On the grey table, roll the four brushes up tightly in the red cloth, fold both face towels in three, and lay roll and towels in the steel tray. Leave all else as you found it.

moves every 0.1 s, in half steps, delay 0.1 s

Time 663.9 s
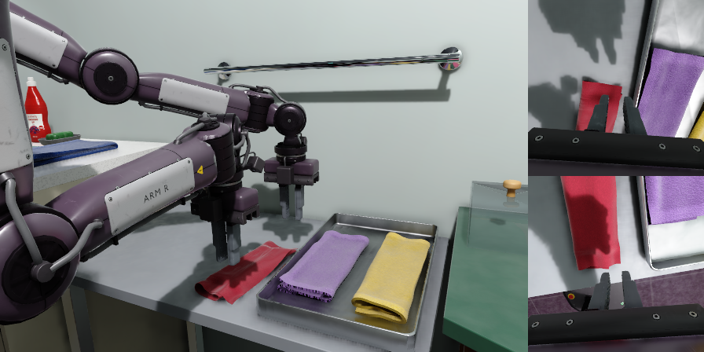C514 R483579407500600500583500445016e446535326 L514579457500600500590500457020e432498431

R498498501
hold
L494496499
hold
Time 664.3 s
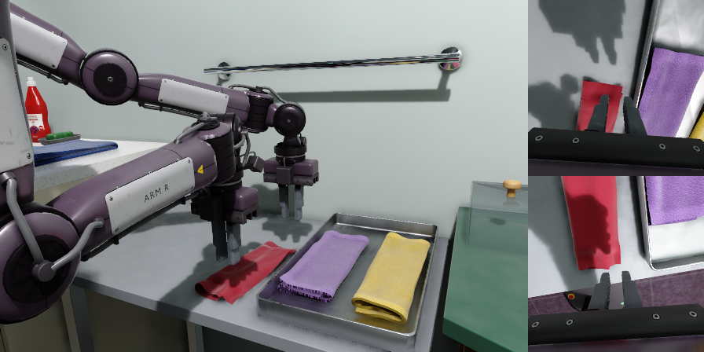C514 R483579407500600500583500445016e446535326 L514579457500600500590500457020e432499431

hold
hold
R499504498 L496502498e501504497
R499518498e498516508 L496514498e502518499
R499534498e498532508 L495532496e503528501
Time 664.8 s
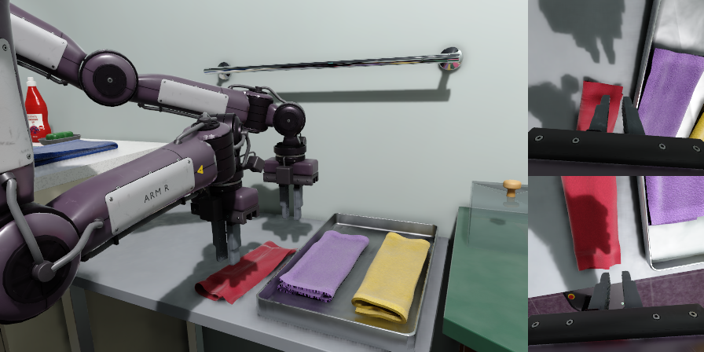C514 R483579407500600500583500445016e446536326 L514579457500600500590500457017e432500431

R497542499e501540504 L496542498e506532501
R497544499e504542502 L497542499e506532501
R499538498e502540503 L497536499e504536502
R499524498e499532506 L496522498e501530502
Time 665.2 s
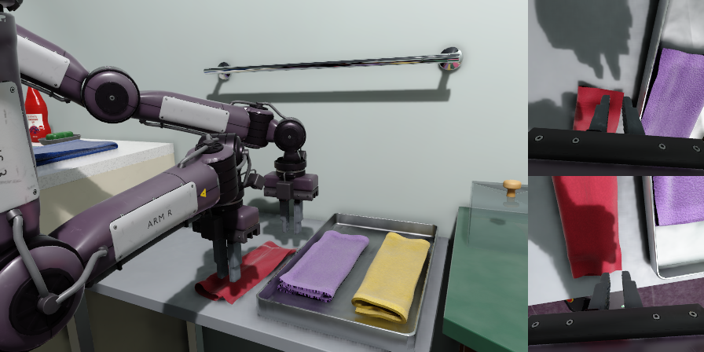C514 R483587407500600500583500445016e445544326 L514587457500600500590500457017e432508431

Re499514506
hold
hold
hold
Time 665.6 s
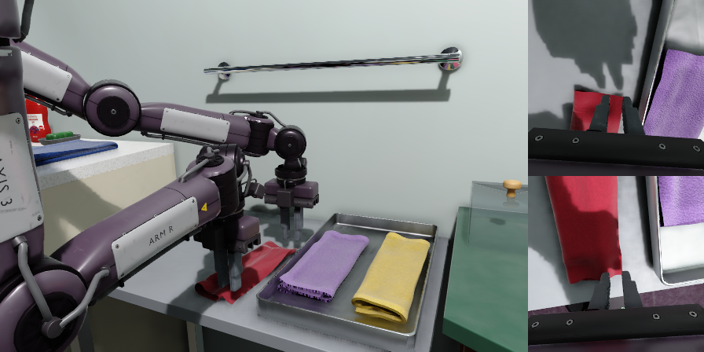C514 R483591407500600500583500445016e445548327 L514591457500600500590500457017e432512431

hold
R498506501500498500500 L494506499
R496514501500496500500 L494512499
R496518501500494500500 L494516499
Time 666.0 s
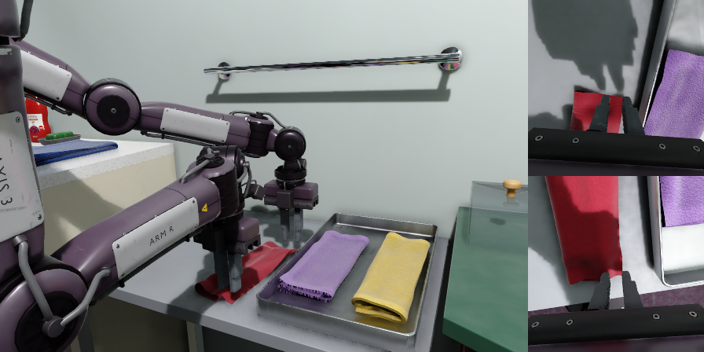C514 R483592407500600500584500446016e445548327 L514592457500600500590500457017e432512431

R497516499 L494514499
R497508499500498500500 L493506497502500499500
hold
L494498499
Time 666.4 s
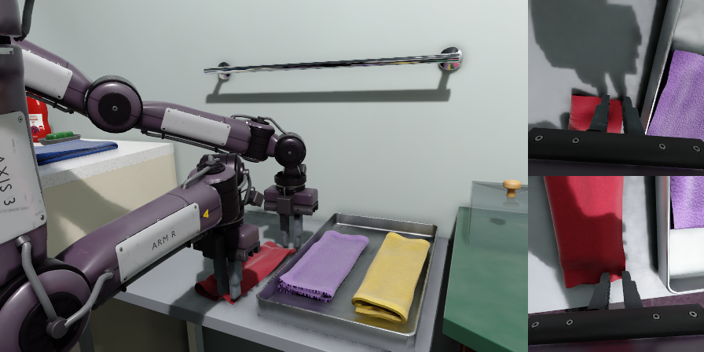C514 R482595407500600500585500448016e446548326 L514595457500600500590500457017e433511431

hold
hold
hold
R499504498 L495500496
R497508499 L495506496
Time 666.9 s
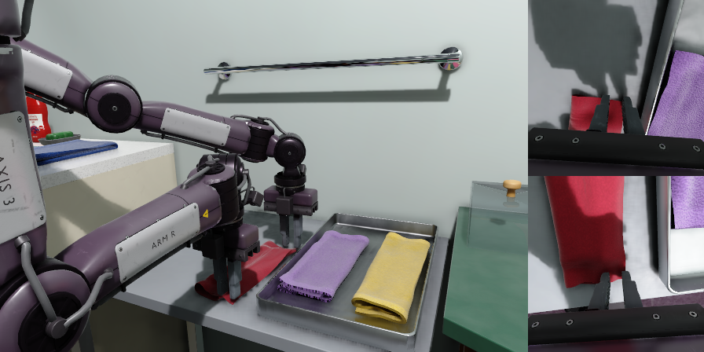C514 R482595407500600500585500448016e446548326 L514595457500600500590500457017e433511431

R498510501 L495508496e512486497
R500510500 L496508498498500501500e512482492
R499508498 L495506496e510484493
Le506490498
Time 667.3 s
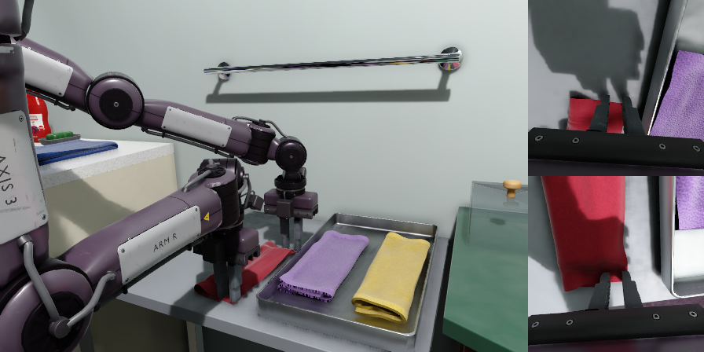C514 R482597407500600500585500448016e447548326 L514597457500600500590500457017e434509430

R499498498 L494496499
hold
hold
hold
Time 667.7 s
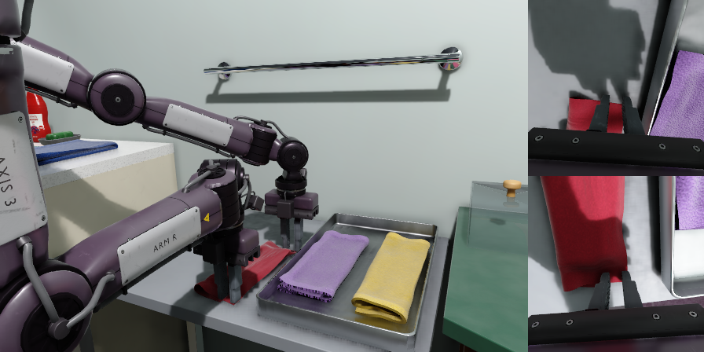C514 R482597407500600500585500448016e447548326 L514597457499600500590500457017e435508430

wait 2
L493498497
R497502499 L493500497
R497504499 L493502497
R499506498 L495506496
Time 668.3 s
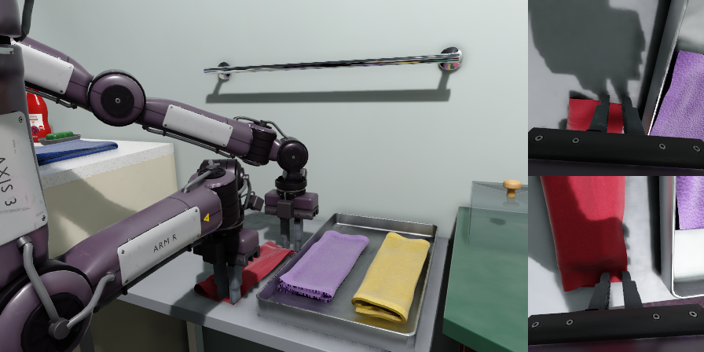C514 R482597407500600500585500448016e447548326 L514598457499600500590500457017e435508430

R499506498500500500497 L493506497500500500497
R499504498 L493504497
R499504498500500500497
L493504497502500499497
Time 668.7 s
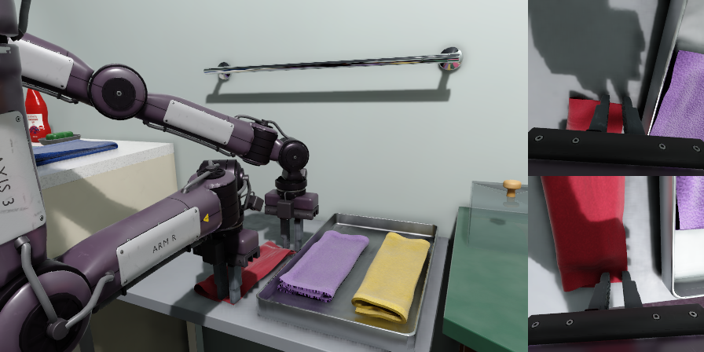C514 R482598407500600500585500448016e447548326 L514598457499600500590500457015e436505429

R499504498500500500497 L493504497501500497497
L493504497499500498497
R499504498498500501497 L493504497500500500497
R501504497498500501497 L495504496500500500497
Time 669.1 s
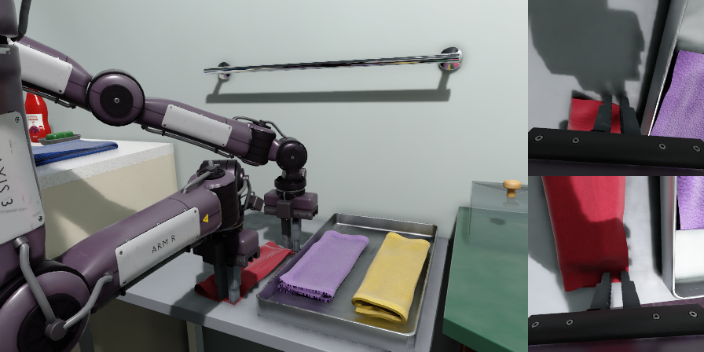C514 R482598408500600501585501448013e447548326 L514598457500600500590500457010e435508430

R501504497499500498497
L495504496500500500497
R501506497499500498497
hold
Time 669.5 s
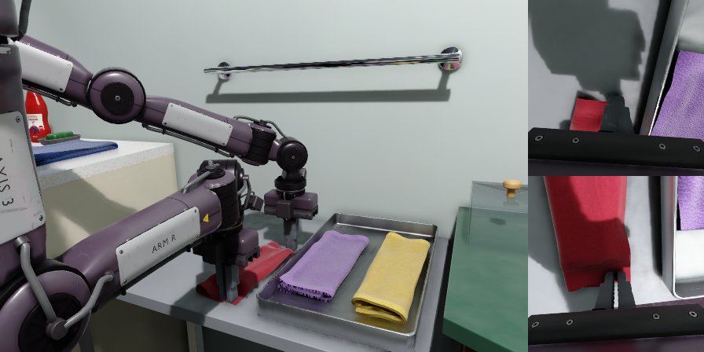C514 R482598408500600501585501448005e447548326 L514598457500600500590500457000e436507430

R499504496
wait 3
R501506497
hold
R499504496498500501500
hold
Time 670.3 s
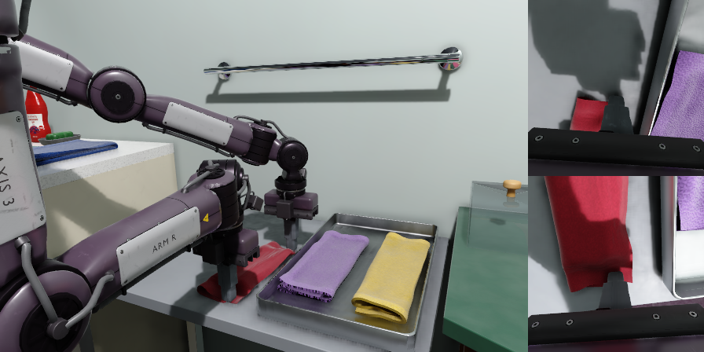C514 R482598408500600501585500448000e447548326 L514598457499600500590500457000e436507429

hold
hold
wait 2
R501490497 L497494495499500498500
R501474497 L495482493e475540502
